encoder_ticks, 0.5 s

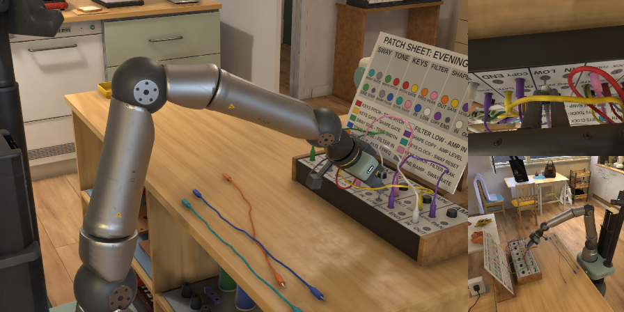R joints -10 9 -21 106 25 23 -28, 626 -68 96, 70 0 -72, 1 100 0, 10. Torso joints 269. Base. Camera -234 -982 677, 45 80 -39, 87 -49 0
1929,2148,1804,3255,2329,2315,1732,10,269,0,0,2048

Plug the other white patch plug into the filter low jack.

1936,2155,1812,3264,2345,2302,1716,0,269,0,0,2048
